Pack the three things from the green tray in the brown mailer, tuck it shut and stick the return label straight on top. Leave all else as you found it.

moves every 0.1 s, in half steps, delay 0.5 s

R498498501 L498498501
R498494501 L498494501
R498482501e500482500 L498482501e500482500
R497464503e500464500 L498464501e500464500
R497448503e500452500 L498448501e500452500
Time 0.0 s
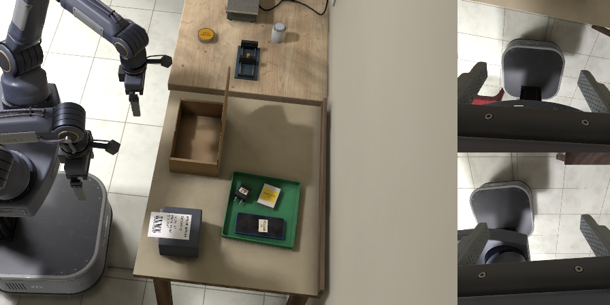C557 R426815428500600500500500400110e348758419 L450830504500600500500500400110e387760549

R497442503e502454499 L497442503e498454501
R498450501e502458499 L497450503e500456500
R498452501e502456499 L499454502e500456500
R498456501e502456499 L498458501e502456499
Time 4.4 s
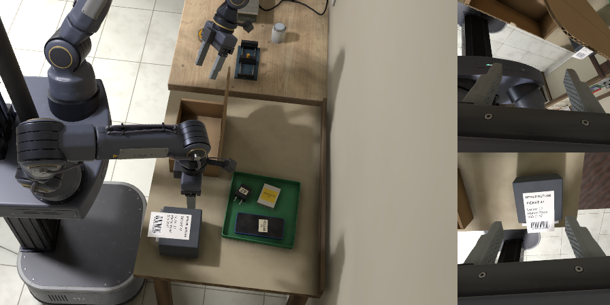C557 R496823423500600500494500400074e423743404 L498816521464576446554470422060e443750557

R559564513499502498500 L526504520468468535500
R559564513501502498500 L527502516468468535500
R559564513502502499500 L530502513470468535500
R561564513500504500500 L535504514467468533500e512552544
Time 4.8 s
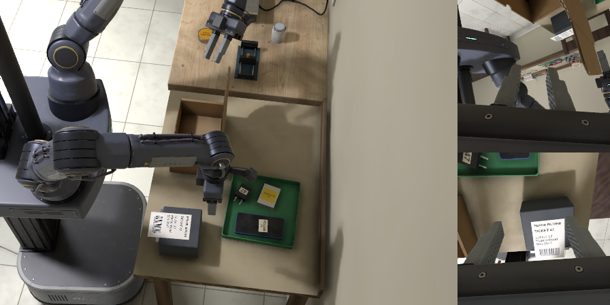C557 R509837426499600500491500400074e438751405 L502818533463551422578471444030e451760566

R562564515 L537504513467468533500e505552550
R555560514499502498500 L533504516469470533500e499548550
R535538507 L521502509481480522500e498530532
R513512501
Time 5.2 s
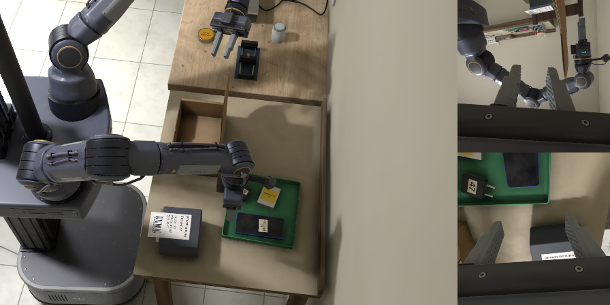C557 R522850429500600500490500401074e452761408 L509819537474524406594483469030e456770573

hold
hold
L498498499500500500500
hold
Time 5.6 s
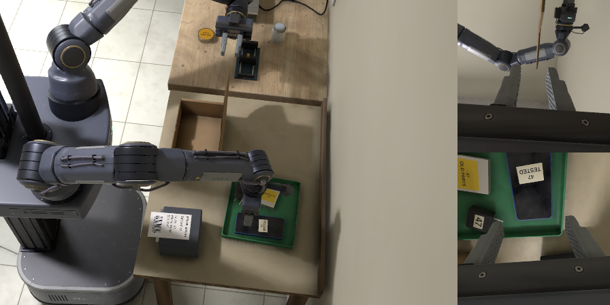C557 R533862432499600500488500401074e463772412 L516820540490500401599500490030e456778582

hold
R496496499
hold
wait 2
R514526498
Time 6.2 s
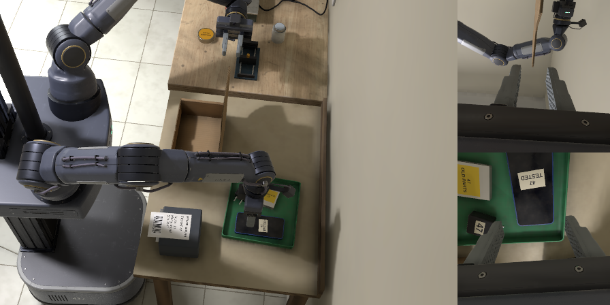C557 R533862431500600500488500401074e463772412 L516820540491500400600500491030e456778582

R530552496
R536568495
R531560494
R519552495
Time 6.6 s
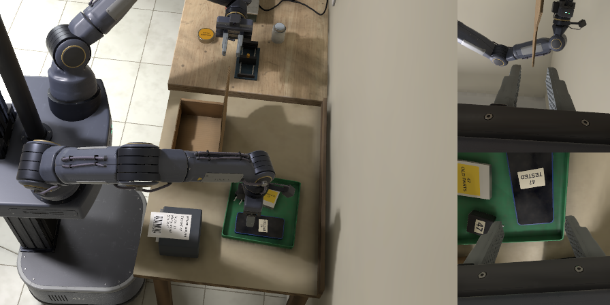C557 R533862431500600500488500401074e463771412 L516820540490500400600500490030e456778582

R510544497
R502538499e509530496
R498534499
R498522499
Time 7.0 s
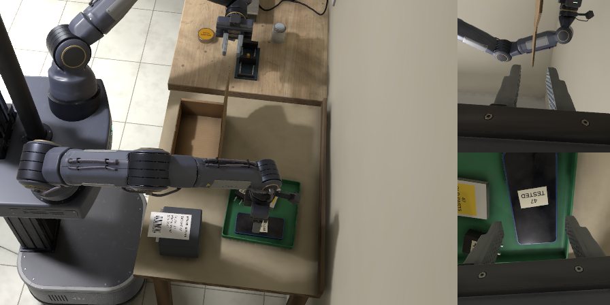C557 R539873431500600500488500401074e470782414 L516820540491500400600500491030e456778582

hold
hold
R498498499500500500460
R498498501500500500460
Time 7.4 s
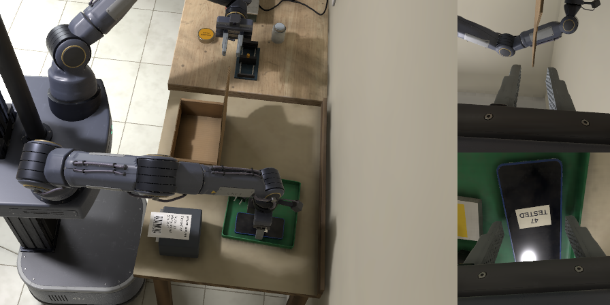C557 R541882430500600500488500401074e472788414 L516820540490500400600500490030e456778582

R498498501500500500460
R498498501500500500460
R498498499500500500490
R498498499502500499490
R498498499500500500490
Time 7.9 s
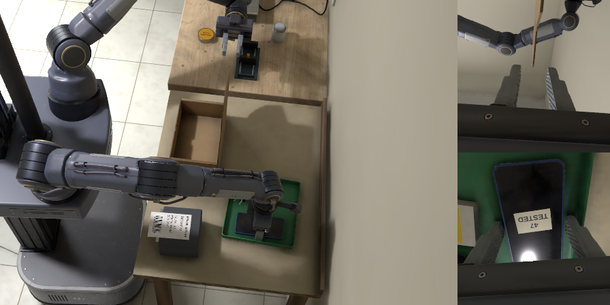C557 R541883430500600500488500401068e473789414 L516820540490500400600500490030e456778582

hold
hold
hold
hold
R496452499
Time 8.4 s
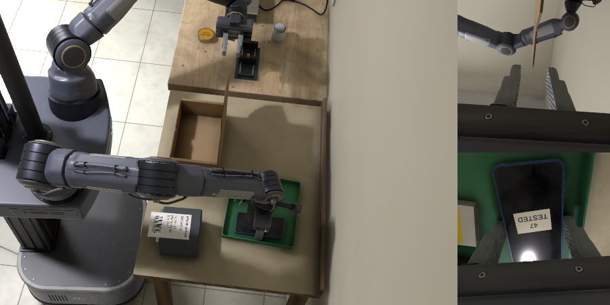C557 R541883430500600500488500401068e473789414 L516820540490500400600500490030e456778582

R492410500
R474396496501492498500
R447418495502480499500
R421440490500470500500
R405460492500464500500
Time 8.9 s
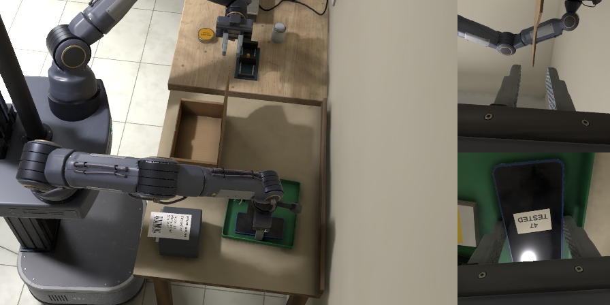C557 R541883430500600500488500401068e472787414 L516820540490500400600500490030e456778582

R398474498500462500500
R396480507501460502500
R398486521501460502500e445458479
R397490531501460502500e450462484
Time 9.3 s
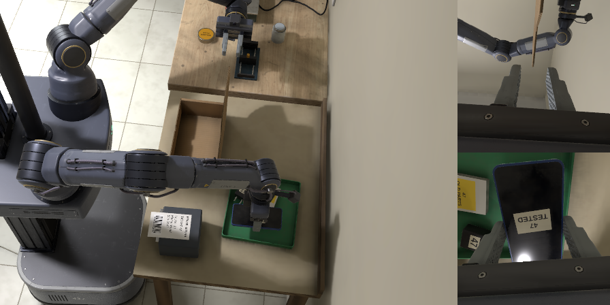C557 R534865430501600500497500400068e462772410 L515820540490500400600500490030e456778582

R401494539500462500500
R402496544500462500500
R404496546501462502500 L498500501
R409496549501462502500
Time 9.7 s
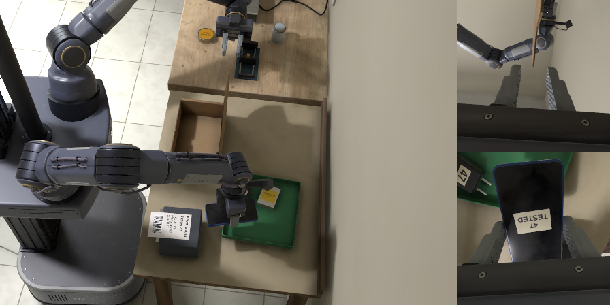C557 R514860430501600500524500403068e449760404 L516820540490500400600500490030e456778582

R424496557500460500500
R445496564500460500500
R465496578501460502500
R483498585501462502500
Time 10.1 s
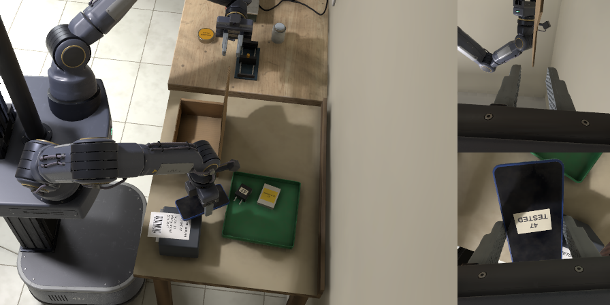C557 R494859438501600500549500413068e440752404 L515820540490500400600500490030e456778582

R505498598500460500500
R519498605502460499500e564532547
R528498608502462499500e568540553
R530498608502462499500
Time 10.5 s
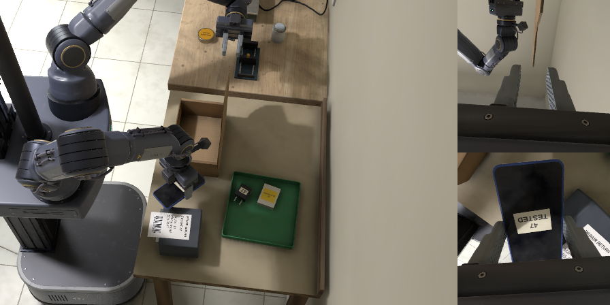C557 R480858450500600500572500430068e439750407 L516820540490500400600500490030e456778582

R532498607500462500500
R532500605500462500500
R530508598502462499500
R524522583501468498500
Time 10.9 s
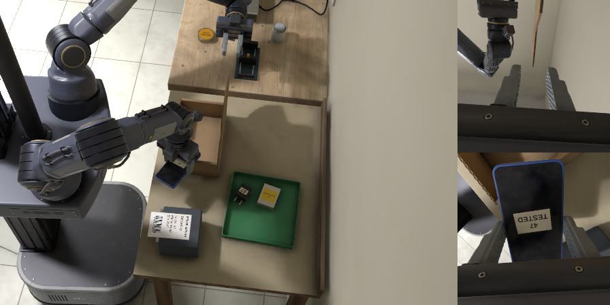C557 R482858470499600500588501453068e450755417 L516820540491500400600500491030e456778582

R516550554501480498500
R509576527
R505586503
R503584497e529550515
